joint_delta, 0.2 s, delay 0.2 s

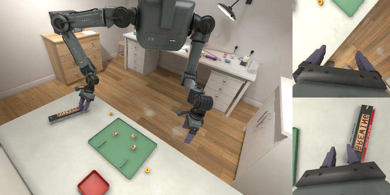R joints 13 86 -92 114 25 -46 -74, 239 -507 866, 46 -32 -83, -55 -83 2, 36. L joints 15 -6 -11 94 11 -104 80, 520 124 977, 8 -12 -99, -98 19 -10, 94. Torso joints 645. Base. Camera 973 -172 1580, -77 10 -63, 5 99 10

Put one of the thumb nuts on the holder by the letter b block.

R570488571563130569481500 L500500500500500500500500 B500500500
